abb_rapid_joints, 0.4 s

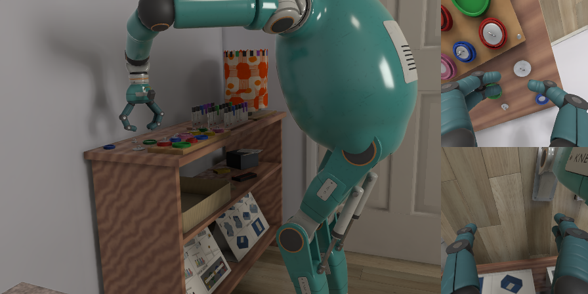R joints 12 6 -17 35 4 -23 -74, 108 -233 265, 0 1 -100, -3 100 1, 126, tips 0 -75 146, 12 74 147, -12 74 147. L joints 82 80 -74 101 -93 71 109, 488 339 779, 0 0 -100, 38 93 0, 39, tips 0 29 129, 12 -28 131, -12 -28 131. Torso joints 418. Base. Camera -443 1325 995, 53 -82 -20, -84 -54 -3
T_ROB_R: MoveAbsJ [12.0,5.6,-17.4,34.7,4.1,-23.4,-73.9], vmax, fine, tool0;
T_ROB_R: g_MoveTo 126.1;
T_ROB_R: Set_thumb [0.0,-74.9,145.6];
T_ROB_R: Set_index [11.5,73.7,146.7];
T_ROB_R: Set_middle [-11.5,73.7,146.7];
T_ROB_L: MoveAbsJ [81.7,79.7,-74.3,101.2,-92.9,71.2,109.3], vmax, fine, tool0;
T_ROB_L: g_MoveTo 39.5;
T_ROB_L: Set_thumb [0.0,28.7,129.5];
T_ROB_L: Set_index [11.5,-27.8,130.9];
T_ROB_L: Set_middle [-11.5,-28.0,130.8];
Set_torso [417.9];
Set_base [0.0,0.0,0.0];

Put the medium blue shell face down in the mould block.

T_ROB_R: MoveAbsJ [11.7,5.8,-17.4,35.8,4.0,-23.9,-73.9], vmax, fine, tool0;
T_ROB_R: Set_index [11.5,73.6,146.8];
T_ROB_R: Set_middle [-11.5,73.6,146.8];
T_ROB_L: MoveAbsJ [85.0,70.0,-75.4,77.3,-89.4,72.2,94.4], vmax, fine, tool0;
T_ROB_L: g_MoveTo 39.4;
T_ROB_L: Set_thumb [0.0,29.1,129.8];
T_ROB_L: Set_index [11.5,-27.9,130.8];
T_ROB_L: Set_middle [-11.5,-28.1,130.7];
Set_torso [416.8];
Set_base [0.0,-0.1,0.0];
